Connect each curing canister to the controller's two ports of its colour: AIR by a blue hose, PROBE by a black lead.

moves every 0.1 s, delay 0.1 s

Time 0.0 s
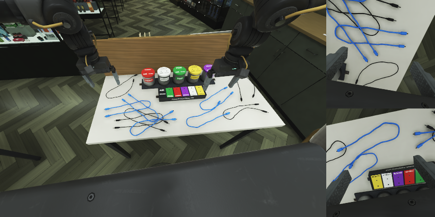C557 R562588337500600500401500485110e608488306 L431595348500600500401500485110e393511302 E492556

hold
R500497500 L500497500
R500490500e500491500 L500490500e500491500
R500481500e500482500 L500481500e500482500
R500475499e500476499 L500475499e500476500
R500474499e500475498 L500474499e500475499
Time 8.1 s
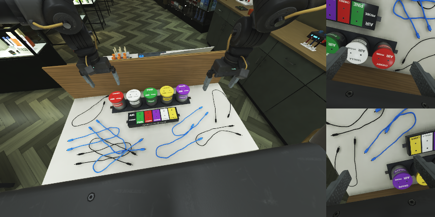C557 R562588338500600500401500485110e608489306 L431595348500600500401500485110e392511302 E492556

hold
E504503
E517514
E532526
E536529
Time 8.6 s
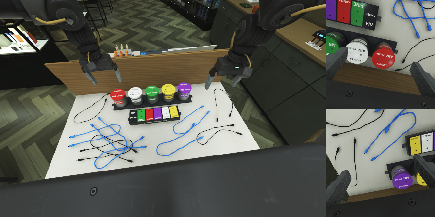C559 R568587335500600500400500490110e612488301 L438594352500600500400500490110e397510308 E495559

hold
hold
hold
hold
hold
hold
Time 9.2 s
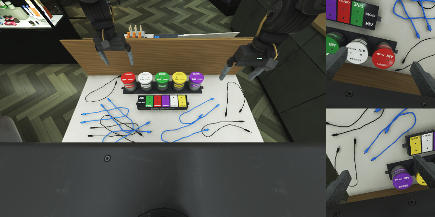C563 R577586330500600500400500499110e618487292 L449593359500600500400500499110e404509319 E500563

hold
L495503495501502500460e493497496
L489507490503505499460e483498492
L481514484507511499460
L475519480510519500460
L472523478512525502460
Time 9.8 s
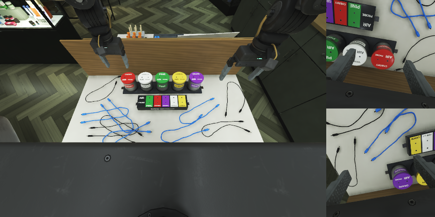C563 R576586330500600500400500499110e618487292 L443597354501600506401500510070e393510314 E500563

L471526478513528504464
L472528480513530506500
L474528482512531509500
L475528484509530512500e481516491
L476528486508530514500e485516494
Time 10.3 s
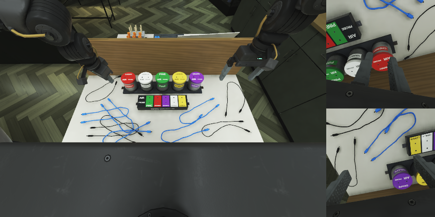C563 R577586330500600500400500499110e618487292 L430610344500596528419483557027e377519307 E500563

L476529488506531515500e490519497
L477529489504531517500
L477530491502530518500e494526502
L478530492501530519500e494528502
L479529494499529519500
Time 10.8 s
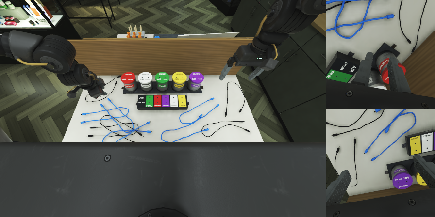C563 R577586330500600500400500499110e618487292 L418626338490592538468461586027e372531306 E500563

L480529495497529520500
L480530496496529521500e501527505
L481531498495529521500e500532503
L480532499493528521500
L480534501492528521500
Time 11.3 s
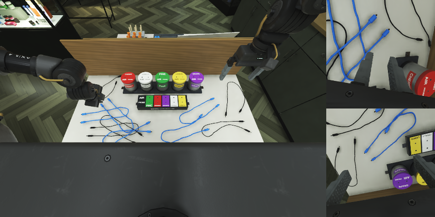C563 R577586330500600500400500499110e618487292 L407641336478589540527467590027e372545308 E500563

L479536503491527521500e504529504
L479538506491524520500e503533502
L479538508492518516500e501537495
L481536509495511512500e499534494
L485528508497506507500e500523495
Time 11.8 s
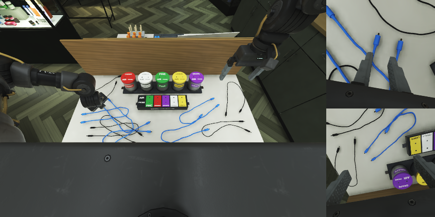C563 R577586330500600500400500499110e618486292 L397660339465586537567496574027e374561307 E500563

L491518507499503503500
L496508504
L499503501
hold
hold
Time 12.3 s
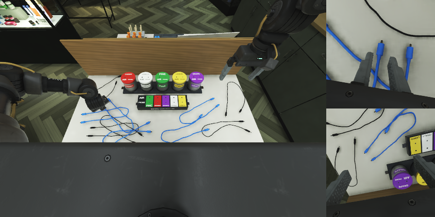C563 R577586330500600500400500499110e618487292 L393667341462585537570500571027e374564307 E500563

hold
L498504501499499499500
L497509502497499498500
L495513504497499497500
L494513505
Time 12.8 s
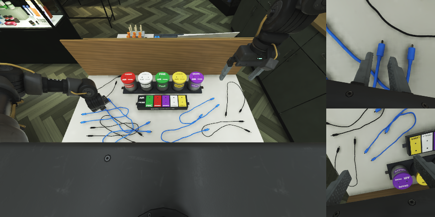C563 R577586330500600500400500499110e618486292 L392670342464587534569500572027e373565306 E500563

L494512505
L496509503e498507496
L498505502e497507495
L499503501e496506495
Le498504497
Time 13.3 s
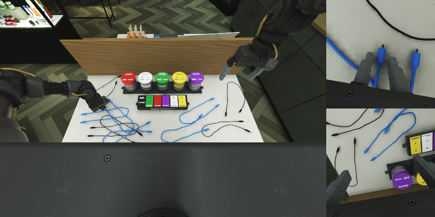C563 R577586330500600500400500499110e618487292 L390674343464587534569500572027e372569304 E500563

L500500500
hold
L500500500
hold
L500500500500500500473
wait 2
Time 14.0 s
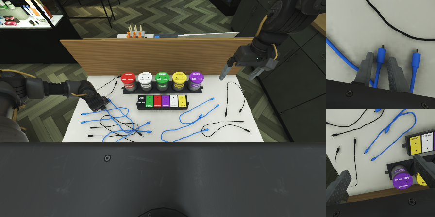C563 R577586330500600500400500499110e618487292 L390674344464587534569500572013e372569303 E500563

hold
hold
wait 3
L501491500
L504482500500500499500
L512471502499498497500
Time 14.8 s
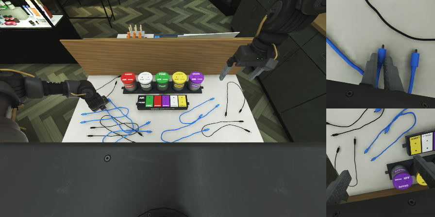C563 R577586330500600500400500499110e618487292 L391671344465587534569499572012e371567303 E500563

L522465503499497494500
L535466505498495487500
L545472506496492481500
L551480507494490476500e503486505
L553486509493488474500
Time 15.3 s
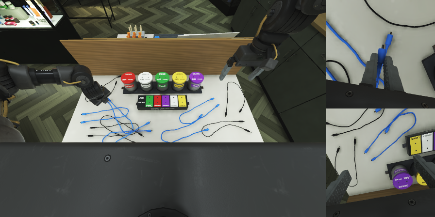C563 R577586330500600500400500499110e618487292 L409656346484595527559487580012e371559306 E500563

L553490509492486472500
L552493508491485473500
L552494508491483473500
L551495508491482474500
L549495508490482474500
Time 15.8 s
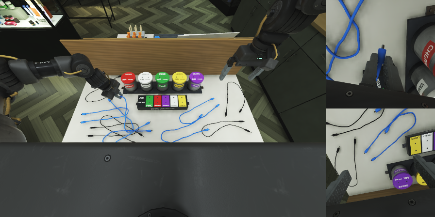C563 R577586330500600500400500499110e618487292 L435652351524596514526480594012e373562307 E500563

L549496507490482474500
L549496507491481474500e504520498
L550496507491481474500
L550495508492482474500
L551497507493483475500
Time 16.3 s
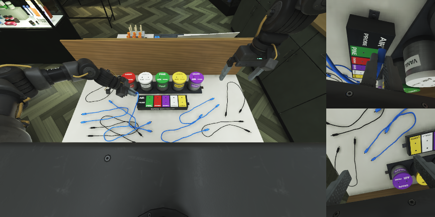C563 R577586330500600500400500499110e618487292 L461650355560579513488493599012e376573306 E500563

L546503506497486478500
L539509504500491482500
L524513502501495489500
L511514501501498495500
L503509501
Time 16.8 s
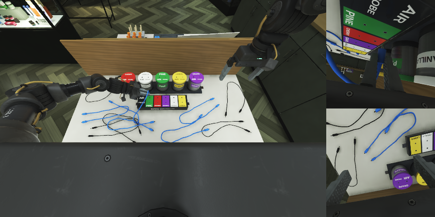C563 R577586330500600500400500499110e618487292 L477654357576561521473500596012e381587303 E500563

hold
hold
L500500499
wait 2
L500502500
L500505500499500501500
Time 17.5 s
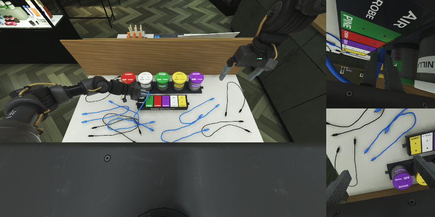C563 R577586330500600500400500499110e618487292 L477655357576561521473500596012e381588303 E500563

L500506500
L500506500
L500506500
L500506500
L500506500
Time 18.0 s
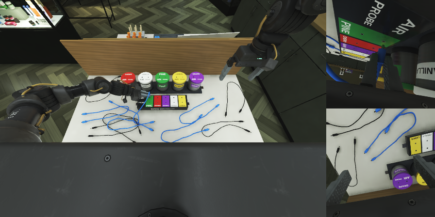C563 R577586330500600500400500499110e618487292 L477658357576562521473501596012e382589303 E500563

L500505499
L500503499
hold
hold
L500503499
L500505499
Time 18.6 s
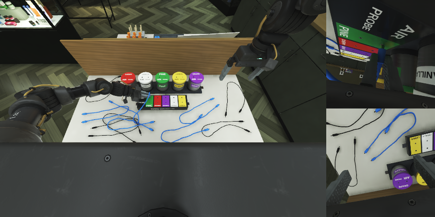C563 R577586330500600500400500499110e618487292 L477659357576562521473500596012e383590303 E500563

L500507499499499501500
L500509499499499502500e503500503
L499511499
L499513499
L499515500
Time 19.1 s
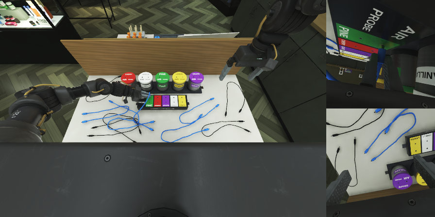C563 R577586330500600500400500499110e618487293 L477660358576561522472500596012e383590304 E500563

L499516500499500503500
L499518500
L499519500498500504500
L500502503499500500500
hold
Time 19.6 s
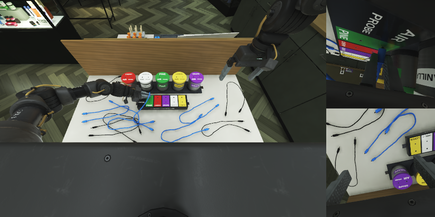C563 R577586330500600501400500499110e618487294 L477661358576561521473500596012e383591304 E500563

hold
hold
hold
hold
L500499502
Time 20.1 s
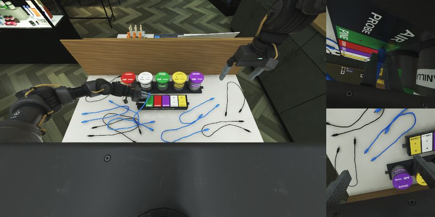C563 R577586330500600500400500499110e618487293 L477660357577561521473501596012e383590304 E500563

L500498502
hold
L500497502
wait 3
L500499502
L500501502
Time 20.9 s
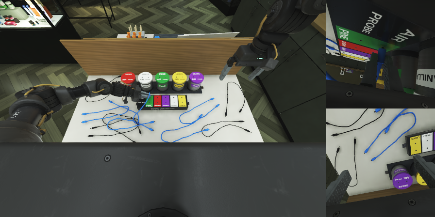C563 R577586330500600500400500499110e618486292 L477660357576561521473501596012e383590303 E500563

L500502502501499500500
L500504502
L500506502
L500508502500500501500
L500509502500500502500
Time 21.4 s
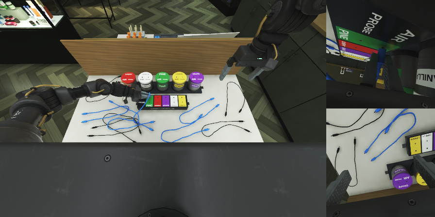C563 R577586330500600500400500499110e618487293 L477660358577561521473501596012e383591304 E500563

L500511502
L500513502
L500515502
L500516502499499503500
L500518502
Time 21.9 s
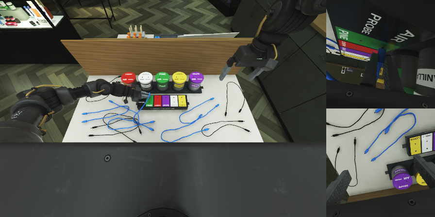C563 R577586330500600501400500499110e618487294 L477661358577560521474500596012e384591304 E500563

L500520502499499504500
L500522502
L500502503499500500500
hold
hold
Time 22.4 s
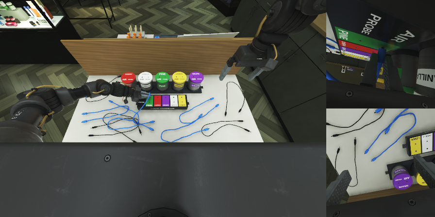C563 R577586330500600500400500499110e618487292 L477660357578560520474501597012e383591303 E500563

hold
hold
hold
L500500503
L500499503
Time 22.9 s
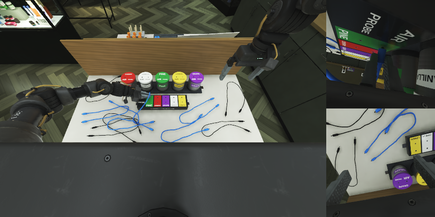C563 R577586330500600500400500499110e618487292 L477660357577560520474501597012e383591303 E500563

hold
hold
hold
L500501503501499501500
L500504503
L500506503501499502500
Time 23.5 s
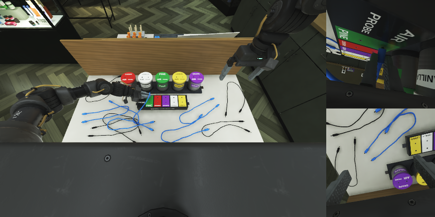C563 R577586330500600500400500499110e618487292 L477660357577560520474501597012e384591303 E500563

L499509503
L499509503500499502500
hold
hold
L499511503
L499513503499499503500
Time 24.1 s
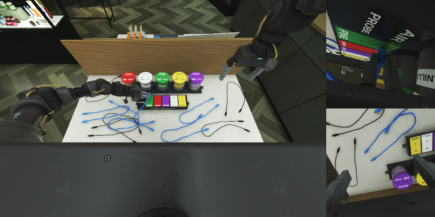C563 R577586330500600500400500499110e618487293 L477661358577560520474501597012e384591304 E500563

L499516503
L499519502499499504500
L499521502
L498523502
L498523502498499505500
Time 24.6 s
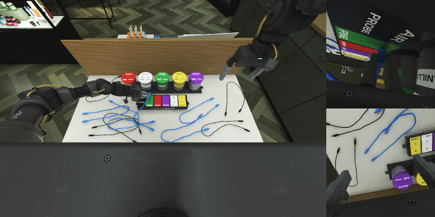C563 R577586330500600501400500499110e618487294 L477661359578560520474501597012e384592305 E500563

hold
hold
L498524501
L497525501497499506500
hold
hold
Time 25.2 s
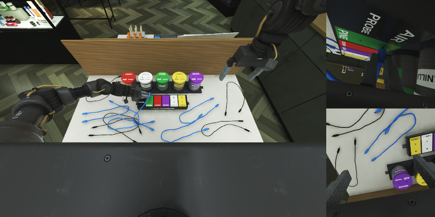C563 R577586330500600501400500499110e618487294 L477661359578560520475501597012e384591305 E500563

L497526500
hold
hold
L497527500
L496528500496499506500
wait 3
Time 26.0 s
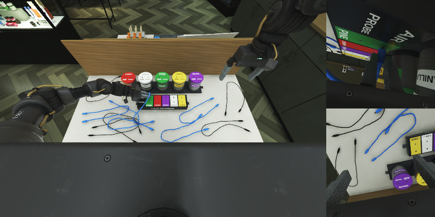C563 R576586330500600501400500499110e618487294 L477661359578559519475502597012e384592305 E500563

L497524500
L497520500498499505500
L498513501499499504500
L499507502500499502500
L500502503500499501500
L500499503501499500500
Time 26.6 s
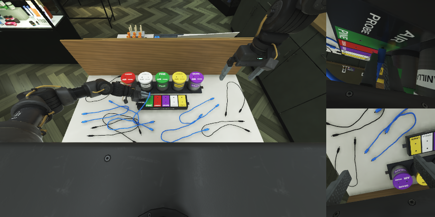C563 R577586330500600500400500499110e618486292 L477660357578560520474501597012e383591303 E500563

R500501501 L500498503
hold
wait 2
L500500500500500500500
hold
hold
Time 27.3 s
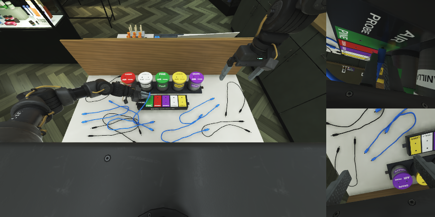C563 R577586330500600500400500499110e618486292 L477660357578560520474501597012e383591302 E500563

hold
L500500500500500500510
L500500500500500500507
hold
hold
hold
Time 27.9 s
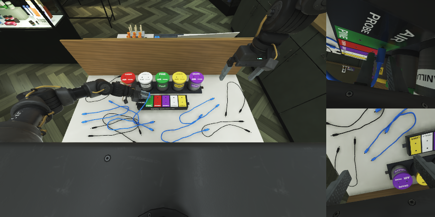C563 R577586330500600500400500499110e618487292 L477660357578560520474501597019e383591302 E500563

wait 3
L501497501
L501494503501500500500
L502492503
L502492502
L503493501
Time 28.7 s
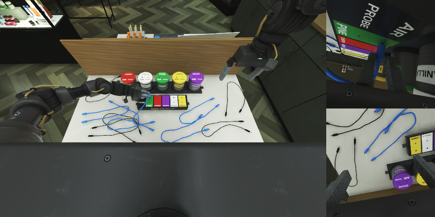C563 R577586330500600500400500499110e618487292 L478658358578559520474501597019e383590303 E500563

L502494501
hold
hold
hold
hold
L500500499500499500481
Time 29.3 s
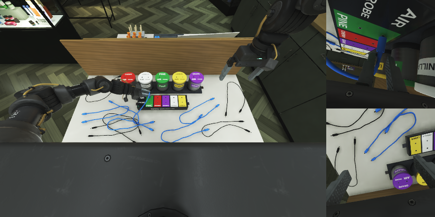C563 R577586330500600500400500499110e618487292 L479656358578559520474501597019e383590303 E500563

hold
L500500500500500500500
hold
hold
hold
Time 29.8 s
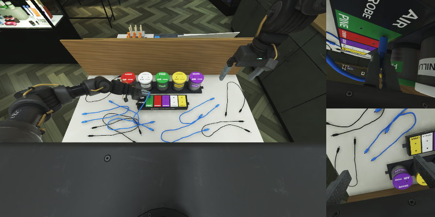C563 R577586330500600500400500499110e618487292 L479656358578559521474501597005e383590303 E500563

L500503500
L500505500500500501500
L500508500500500502500
L500510499499500502500
L499511499
hold
